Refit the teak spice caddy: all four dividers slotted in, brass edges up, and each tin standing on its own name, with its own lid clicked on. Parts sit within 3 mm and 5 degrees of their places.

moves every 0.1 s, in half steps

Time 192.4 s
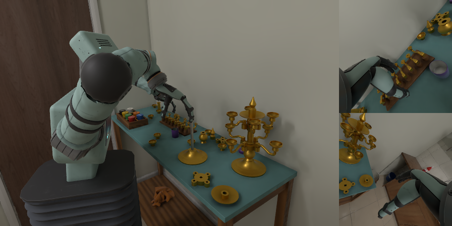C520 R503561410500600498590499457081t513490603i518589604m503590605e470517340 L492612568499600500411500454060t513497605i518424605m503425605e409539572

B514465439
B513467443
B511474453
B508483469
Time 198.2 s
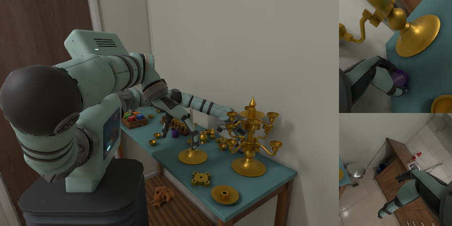C520 R503562371500600499579500438081t513490603i518589604m503590605e457517316 L586642490507599507427500568045t513490605i518433605m503432605e501576524

Lt502477496i500514498m500507499
L497488500m500507498
L497470500t501478495i500516497m500510498
L484454508498498499500
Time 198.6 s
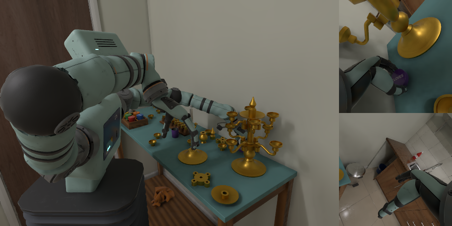C520 R503562371500600499579500438081t513490603i518589604m503590605e457517316 L586638491507599507427500568042t513488604i518433605m503433605e500574525

L464442521497494498500e471452546
L449438532496490495500
L440438537495490494500
L436440539492490494500
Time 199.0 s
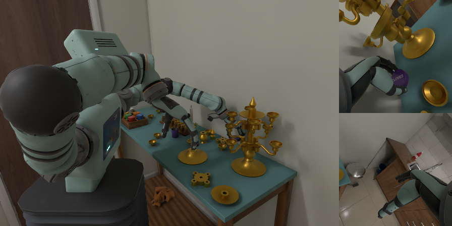C520 R502562371500600500579500438081t513490603i518589604m503590605e457517316 L575625498512599505423506563042t513488604i518434605m503434605e491563537

L437442540492490494500
L437444540494490495500
L436444539495490494500
L443448532495490494500
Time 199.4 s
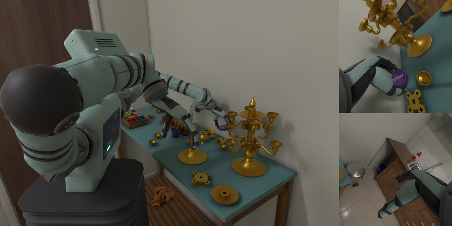C520 R503562371500600499579500438081t513490603i518589604m503590605e457517316 L562614506517599502418513556042t513488604i519434605m503434605e474553548

L456458525495494496500
L474474515497496498500
L488488506
hold
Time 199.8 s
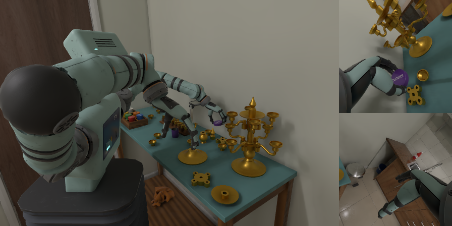C520 R503562371500600499579500438081t513490603i518589604m503590605e457517316 L557610509519598500417516554042t513488604i519434605m503434605e467549551

hold
hold
B500500503
B500499512
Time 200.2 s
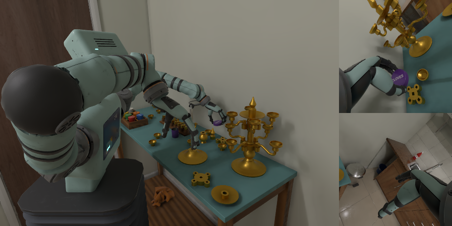C520 R503562372500600499579500439081t513490603i518589604m503590605e458517316 L557610510519598501417515553042t513488604i519434605m503434605e466549551

B499499525
B498498538
B498498550
B498498560
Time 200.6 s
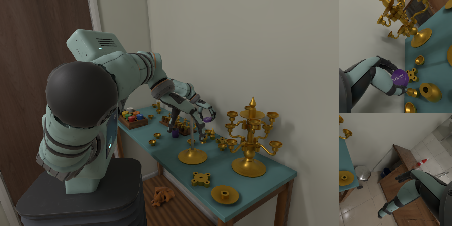C520 R508562383500600500586500450081t513490603i518589604m503590605e469517320 L544610527518598503411515542042t513488604i519434605m503434605e451549555

B497497567
Lt503477495i498515497m501508498 B497497571
B497497574
B497496573
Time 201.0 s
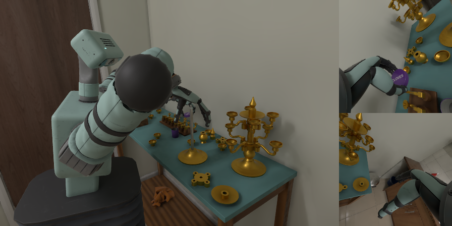C520 R514562403500600499595500470081t513490603i518589604m503590605e489517333 L517610551517598507404516521042t514488604i517434605m503434605e421549559

B497497570
B497497565
Lt500478495 B498497558
B498498547
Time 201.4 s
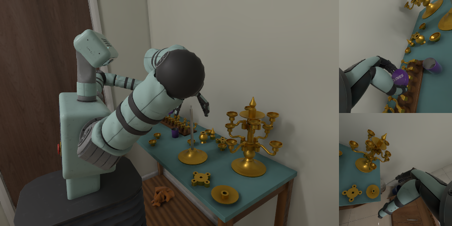C520 R515562420501600500599499488081t513490603i518589604m503590605e504517348 L490610567516598510401516503042t514488604i517434605m503434605e393549556

B499499535
B499499522
B500500510
hold
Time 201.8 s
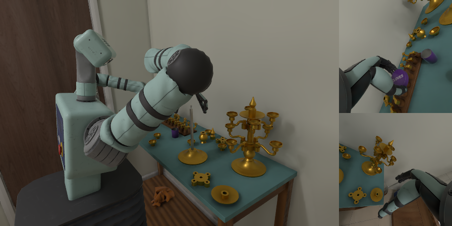C520 R515562426500600500600499494081t513490603i518589604m503590605e509517355 L481610571515598511401516497042t513489604i517434605m503434605e383549554

hold
hold
hold
L507502480
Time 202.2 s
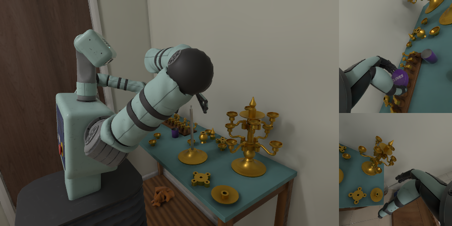C520 R515562426500600500600500494081t513490603i518589604m503590605e509517355 L482610570515598511401516497042t513489604i517434605m503434605e383549554

L519510464
L528518449
L536524435
L540526430
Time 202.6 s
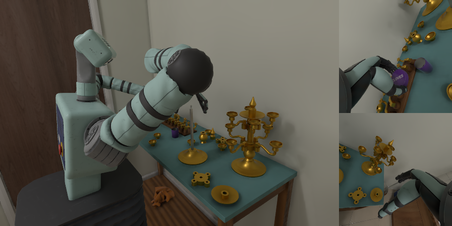C520 R515562426500600500600500494081t513490603i518589604m503590605e509517354 L489615559515598511401515497042t513489604i517434605m503434605e388552555

L537526430500502500500
L534530435
L528532446
L516528469
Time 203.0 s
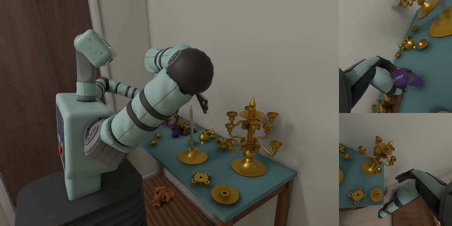C520 R515562426500600500600500494081t513490603i518589604m503590605e509517354 L496622546515598511401515498042t513489604i517434605m503434605e397559557

L505524486
L498512496
hold
L498496499
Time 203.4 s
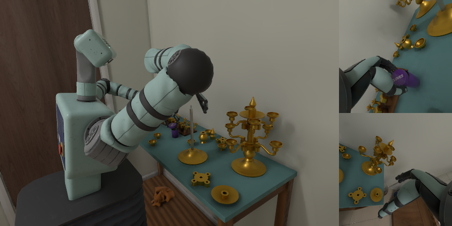C520 R515562426500600500600500494081t513490603i518589604m503590605e509517354 L496625546515598511401515498042t513489604i517434605m503434605e399561557

Lt500477496i500515498
hold
hold
L504506498492500497500t500484498i500511499m501506499
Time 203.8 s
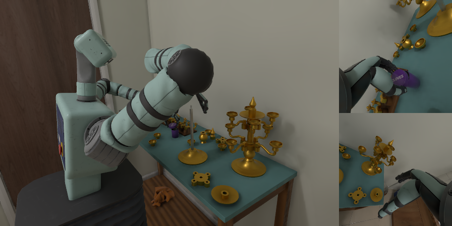C520 R515562426500600500600500494081t513490603i518589604m503590605e509517354 L497625546515598510401516498042t511489604i518434605m503434605e399561557

L508514499489502494500t501484498
L510514500494502495500
L510510500i499510498
L510508497t503480497i499511498m500507498
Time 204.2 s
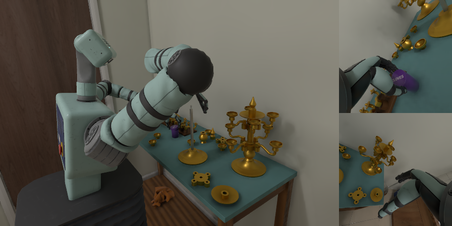C520 R515562426500600500600500494081t513490603i518589604m503590605e509517354 L499629546518598505402518498043t511489604i518434606m504434605e400564557

L510506497500500503500t503478496i499513497m500508498
L507506498500500513500t503476495i499514497
L504510498500500520500
L503514500500500520500t503476495
